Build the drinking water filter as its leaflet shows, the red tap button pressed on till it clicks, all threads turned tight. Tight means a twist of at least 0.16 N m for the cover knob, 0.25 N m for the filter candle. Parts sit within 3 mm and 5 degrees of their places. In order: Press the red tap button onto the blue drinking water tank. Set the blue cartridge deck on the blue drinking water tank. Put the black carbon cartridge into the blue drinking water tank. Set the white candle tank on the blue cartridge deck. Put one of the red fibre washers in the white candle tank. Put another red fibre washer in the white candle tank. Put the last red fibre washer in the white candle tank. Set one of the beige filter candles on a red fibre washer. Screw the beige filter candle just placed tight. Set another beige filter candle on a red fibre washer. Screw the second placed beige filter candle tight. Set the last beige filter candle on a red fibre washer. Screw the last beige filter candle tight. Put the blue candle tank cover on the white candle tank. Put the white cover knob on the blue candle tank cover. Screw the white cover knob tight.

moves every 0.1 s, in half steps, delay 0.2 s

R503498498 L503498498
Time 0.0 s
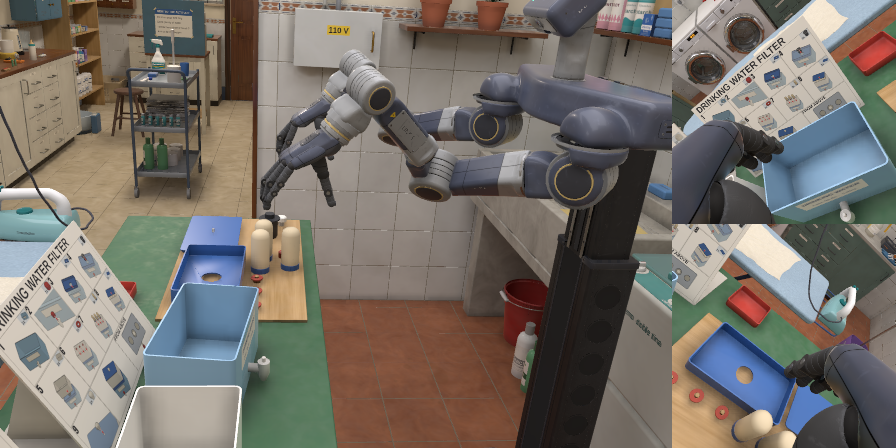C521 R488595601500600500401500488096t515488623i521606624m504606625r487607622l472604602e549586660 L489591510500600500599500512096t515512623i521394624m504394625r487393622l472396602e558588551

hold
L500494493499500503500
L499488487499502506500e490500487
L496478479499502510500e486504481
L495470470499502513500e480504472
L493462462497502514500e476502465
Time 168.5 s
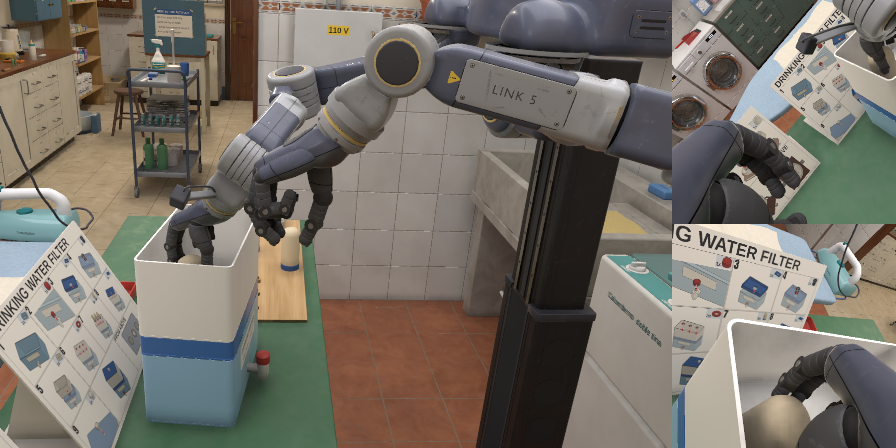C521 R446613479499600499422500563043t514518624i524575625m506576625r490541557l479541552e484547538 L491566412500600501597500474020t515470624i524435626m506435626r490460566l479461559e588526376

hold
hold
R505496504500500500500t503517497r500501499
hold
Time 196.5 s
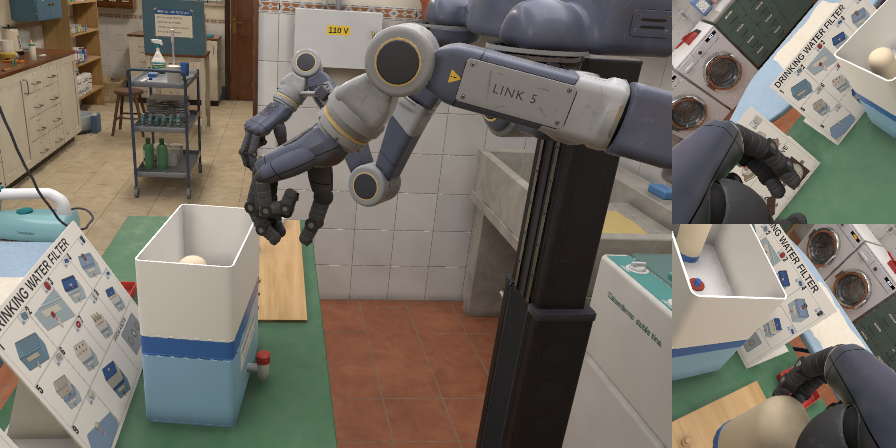C521 R466593574500600500421500438043t515517624i523575625m506574625r490543556l478542551e528598566 L491566412500600501597500474020t515470624i524435626m506435626r490460566l479461559e588526376

R484438451500464500500e461454569
R483438447498464501500e454450555
R483444440498464501500e453448546
R482454429498464501500e456444539
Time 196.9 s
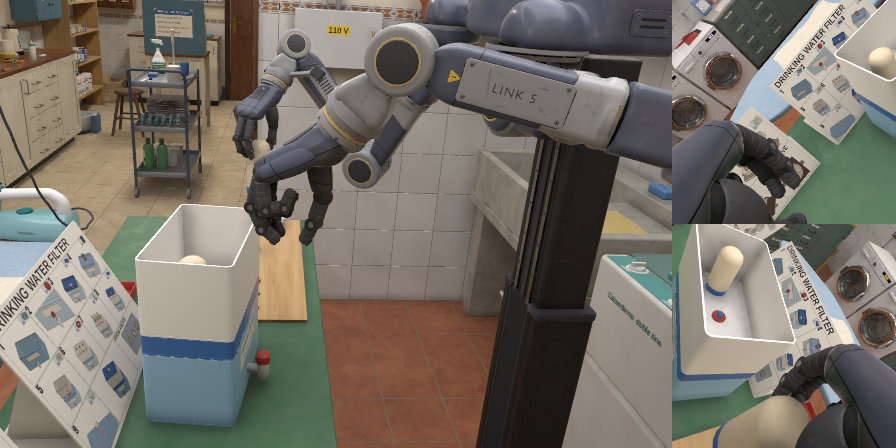C521 R463582564500600501438500422043t515517624i523575625m506574625r490543556l478542551e523590581 L491566412500600501597500474020t515470624i524435626m506435626r490460566l479461559e587526376

R480470418498464501500e459446533
R478482408498464501500e458446524
R477490399498466501500e453442515
R476492397498466501500e447444498
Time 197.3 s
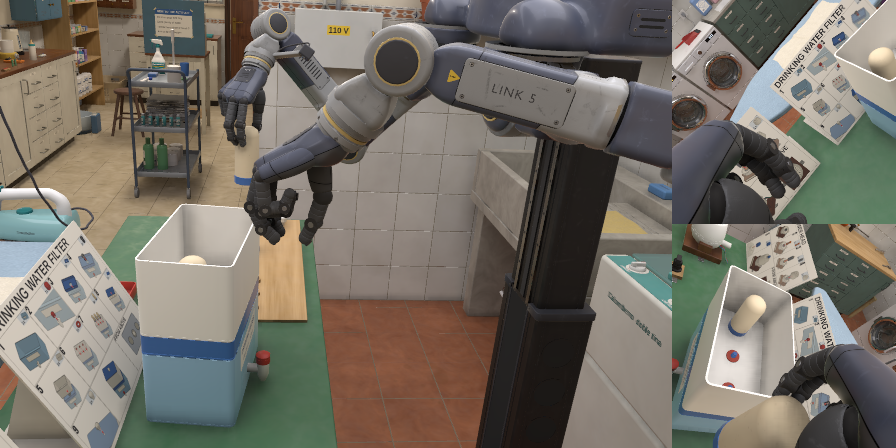C521 R458573549500600500461500408043t515517624i523575625m506574625r490543556l478542551e513578590 L491566412500600501597500474020t515470624i524435626m506435626r490460566l479461559e588526376

R476494397498466501500e440454469
R475494395498466501500e440464446
R478494396499466503500e443466434
R478496401499468503500e448466431
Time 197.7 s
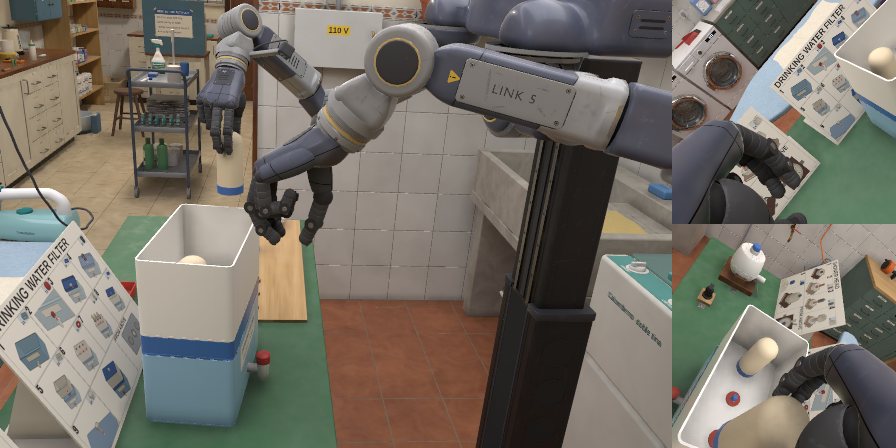C521 R453571527500600500487500401043t515517624i523575625m506574625r490543556l478542551e501566589 L491566412500600501597500474020t515470624i524435626m506435626r490460566l479461559e588526376

R482508415498472501500e461474437
R488530435498478501500
R492556460498486501500
R498582485498494501500
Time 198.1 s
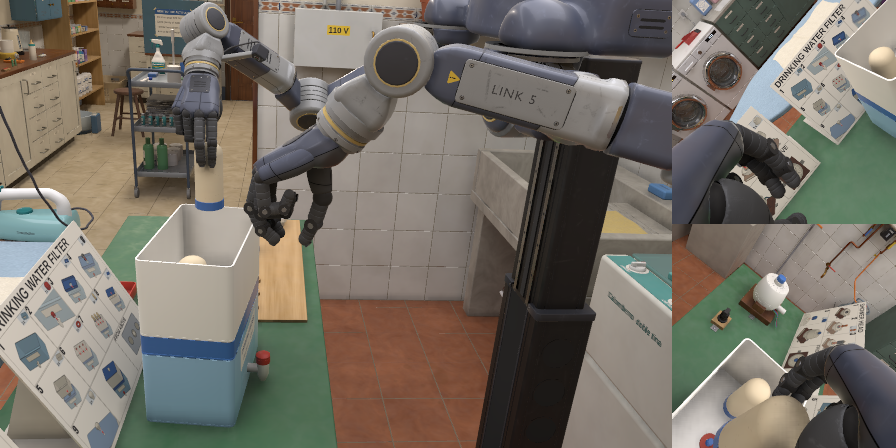C521 R448572505500600500511500401043t515517624i523575625m506574625r490543556l478542551e490559575 L490566412500600501597500474020t515470624i524435626m506435626r490460566l479461559e588526376

R502594499
R502594503
R502578503
R502554503
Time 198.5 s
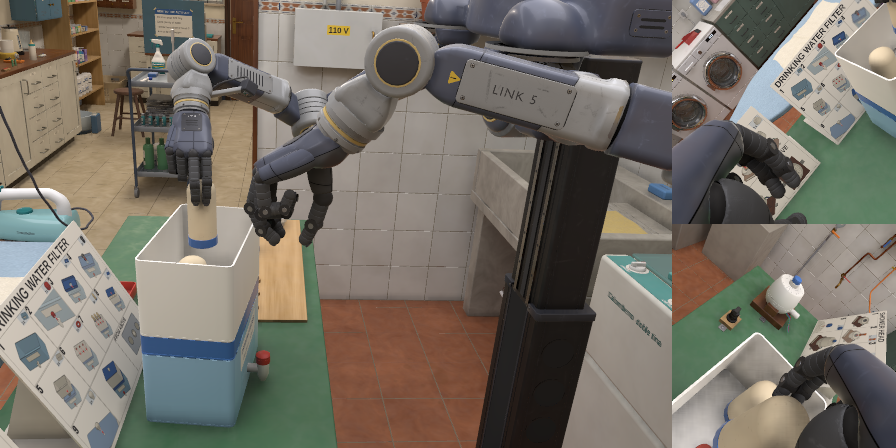C521 R446589499500600500518500402043t515517624i523575625m506574625r490543556l478542551e492566570 L491566412500600501597500474020t515470624i524435626m506435626r490460566l479461559e588526376

R504528502
R504510502
hold
hold
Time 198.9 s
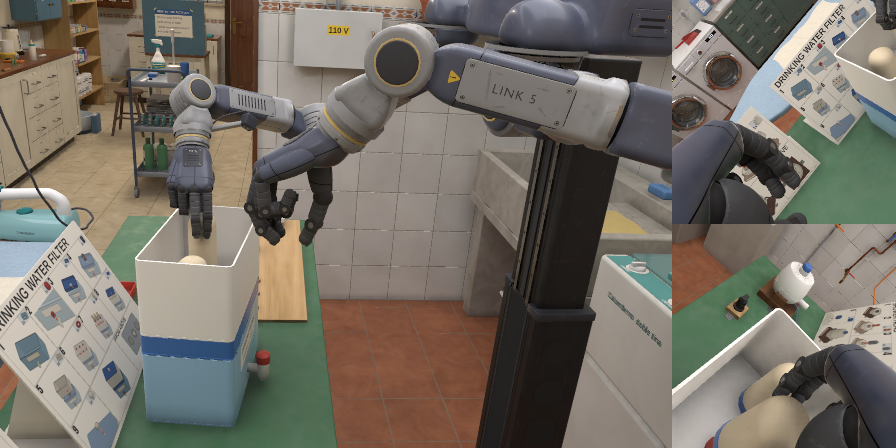C521 R446602499500600500517500402043t515517624i523575625m506574625r490543556l478542551e496572570 L491566412500600501597500474020t515470624i524435626m506435626r490460566l479461559e588526376

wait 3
R502496503
hold
hold
Ri500493499
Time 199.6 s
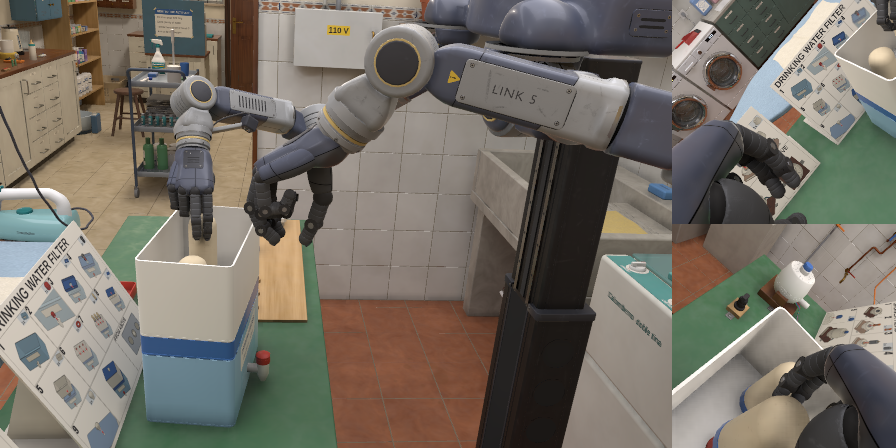C521 R446602499500600500517500402043t515517624i523575625m506574625r490543556l478542551e496572570 L491566412500600501597500474020t515470624i524435626m506435626r490460566l479461559e588526376

hold
R504500502
R504506502
R506516501
R506524501500498500500
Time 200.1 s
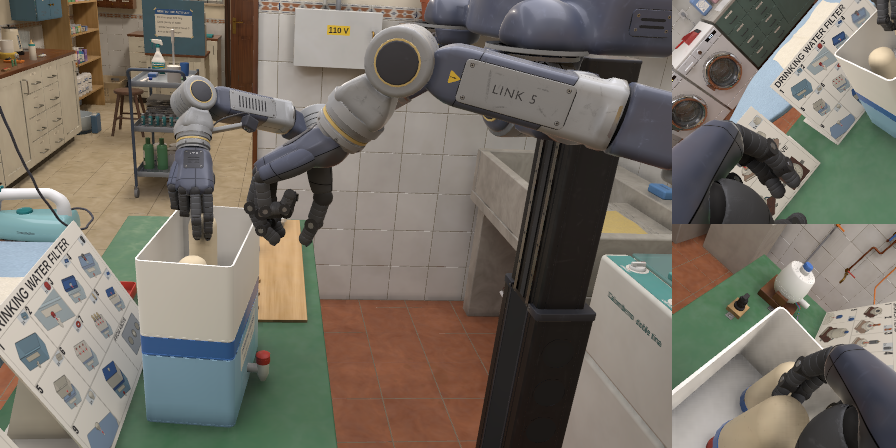C521 R446602499500600500517500402043t515517624i524575625m506574625r490543556l478542551e496572570 L491566412500600501597500474020t515470624i524435626m506435626r490460566l479461559e588526376

R504526502
R504522502
R504518502
R504516502
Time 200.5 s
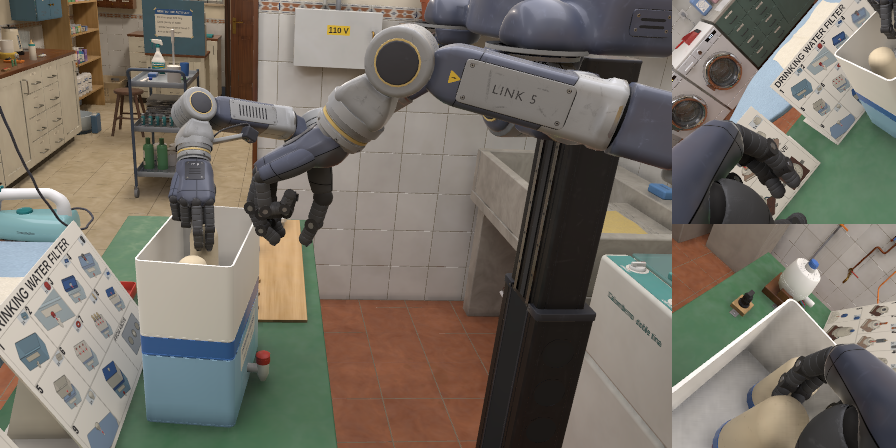C521 R447608499500600500518500402043t515517624i524575625m506574625r490543556l478542551e498574569 L491566412500600501597500474020t515470624i524435626m506435626r490460566l479461559e588526376

R504514502
R504508502
R501504502
hold
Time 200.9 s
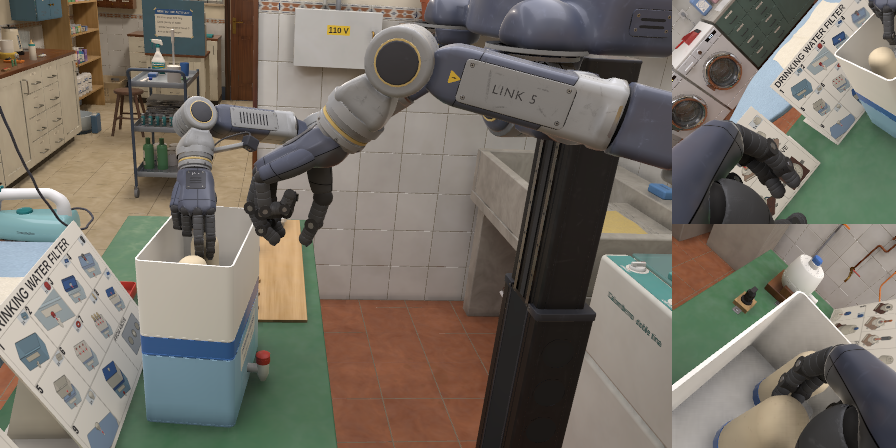C521 R447612499500600500518500402043t515517624i524575625m506574625r490543556l478542551e499576569 L491566412500600501597500474020t515470624i524435626m506435626r490460566l479461559e588526376

hold
R503500501501542502500
R504500502501582502500
R504500502500596500500
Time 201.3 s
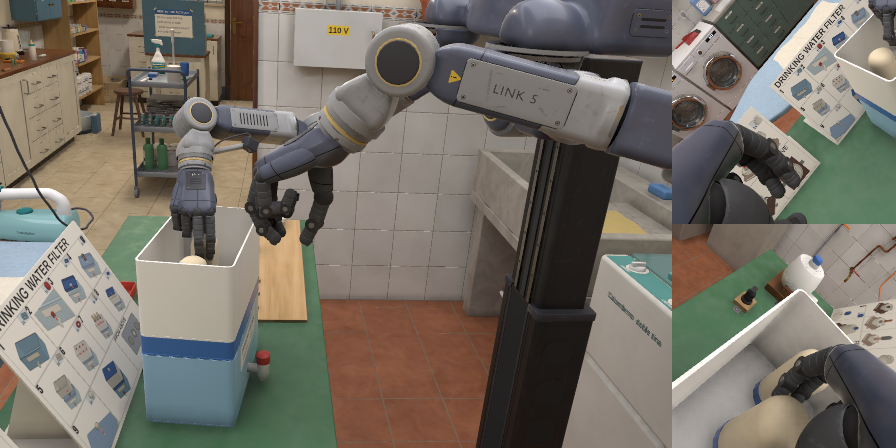C521 R447612499500600500514500401043t515517624i524574625m506574625r490543556l478542551e499576569 L491566412500600501597500474020t515470624i524435626m506435626r490460566l479461559e588526376

R504500502500596500500
R504500502500596500500t504518497m499491497
R501500502500598500500
R503500501500598500500
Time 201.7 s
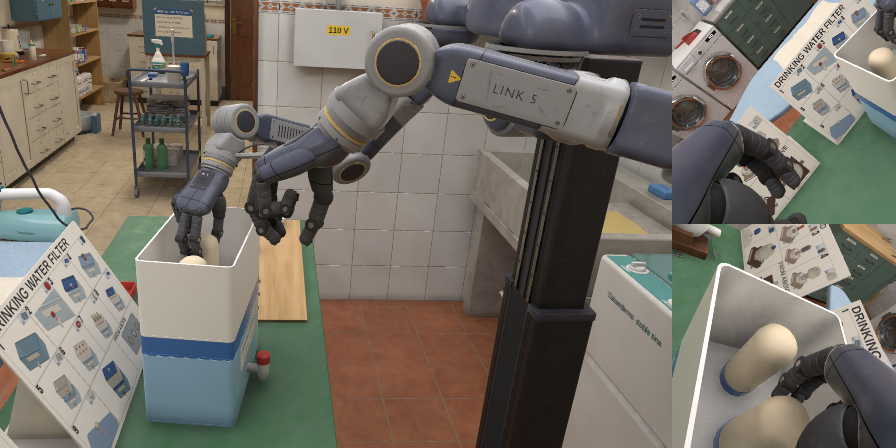C521 R447612499500600500446500416043t514517624i524575625m506575625r490543556l478542551e511587572 L491566412500600501597500474020t515470624i524435626m506435626r490460566l479461559e588526376

R503500501500598500500e504512462
R503500501501598502500
R503498501501596502500
R503498501500596500500
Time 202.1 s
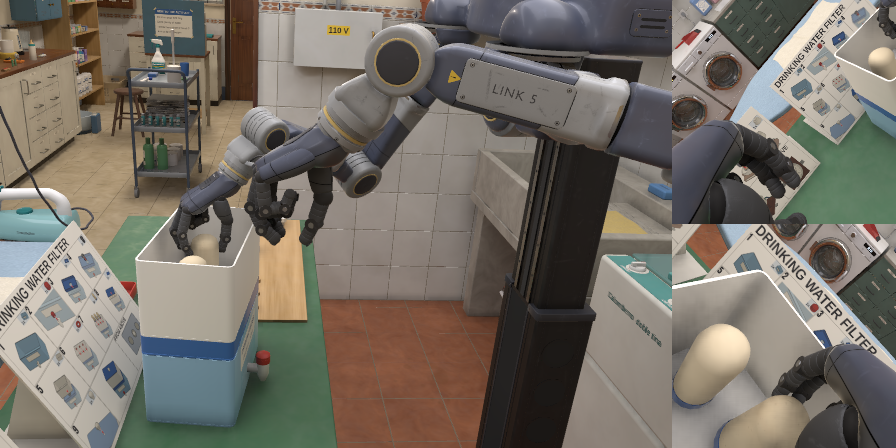C521 R447612499500600500406500466043t515517625i524575625m506574625r490543556l478542551e517592565 L491566412500600501597500474020t515470624i524435626m506435626r490460566l479461559e588526376

R503498501502598499500e456474433
R503498501502598499500
R503498501503590501500
R503498501503556501500
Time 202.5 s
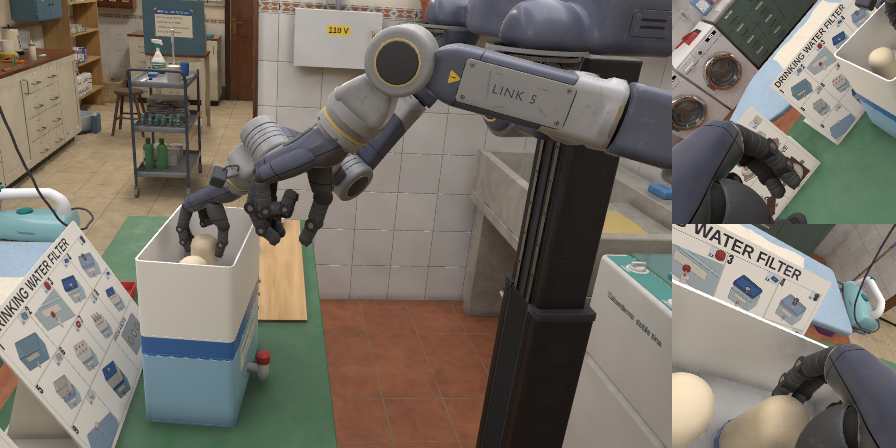C521 R447612500500600499411500547043t515517625i524575625m506574625r490543556l478542551e511589552 L491566412500600501597500474020t515470624i524435626m506435626r490460566l479461559e587526376

R503498501500520500500
hold
hold
Rt501509499i499496499m500496499
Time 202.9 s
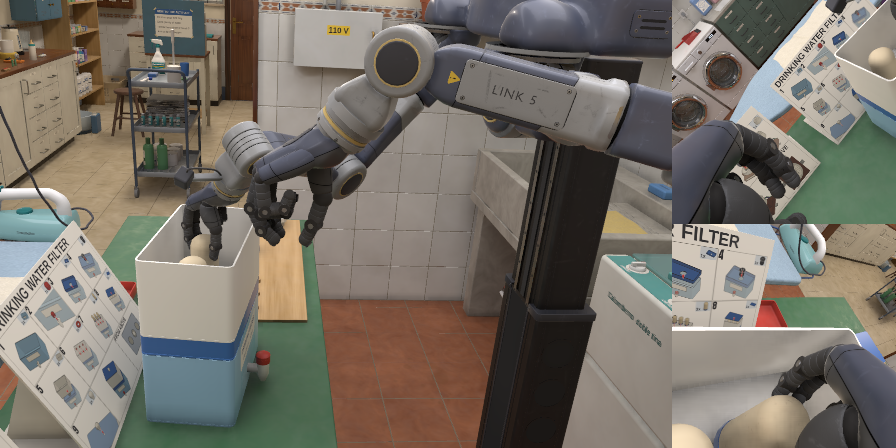C521 R447612499499600500432500574042t515517625i524575625m505574625r490543556l478542551e507585542 L491566412500600501597500474020t515470624i524435626m506435626r490460566l479461559e588526376

R501498502502498499500t499500500i499500500m500500501
R501498502500494500500t500499500i500501500m500502500
R504498502500486500500t500498500i501503500m500503500
R502500503500452500500t500497500i501504500m500504499
